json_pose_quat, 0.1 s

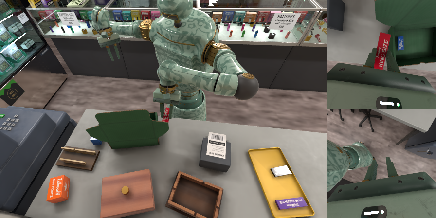R 399 -234 1050, 15 31 -94, 91 -42 0, 26. L 494 213 970, 32 17 -93, 43 -90 -2, 29. Base. Camera 839 537 1601, -45 -44 -78, -64 76 -6
{"right": {"position": [0.399, -0.234, 1.050], "rotation": [0.091, -0.829, -0.532, -0.146], "gripper": 0.026}, "left": {"position": [0.494, 0.213, 0.970], "rotation": [0.048, -0.959, -0.216, -0.176], "gripper": 0.029}, "base": [0.000, 0.000, 0.000]}

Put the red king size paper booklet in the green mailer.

{"right": {"rotation": [0.092, -0.829, -0.532, -0.147]}, "left": {"position": [0.531, 0.176, 0.965], "rotation": [0.055, -0.945, -0.271, -0.175], "gripper": 0.026}}
